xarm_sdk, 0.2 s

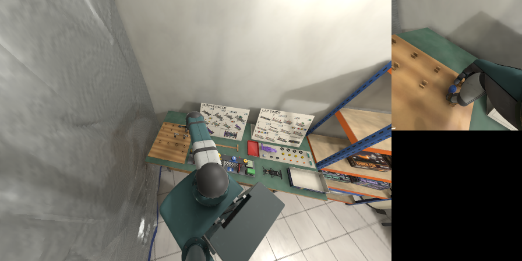R 639 -305 24, 17 21 -96, 62 -78 -6, 18, tips 16 24 124, 15 70 125, 6 44 75. Base. Camera -4 125 1053, 45 -38 -81, -65 -76 0
arm.set_servo_cartesian([639.0, -304.9, 23.8, -176.3, -15.6, 37.5])
arm.set_gripper_position(157)
arm.move_thumb(15.8, 23.9, 124.2)
arm.move_index(15.4, 69.6, 125.1)
arm.move_middle(6.2, 43.7, 74.6)
base.move(0.0, 0.0, 0.0)

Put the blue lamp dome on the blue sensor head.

arm.set_servo_cartesian([638.6, -304.5, 22.8, -176.2, -15.5, 37.5])
arm.set_gripper_position(101)
arm.move_thumb(14.9, 28.8, 124.2)
arm.move_index(14.7, 65.5, 125.1)
arm.move_middle(6.1, 43.8, 74.1)
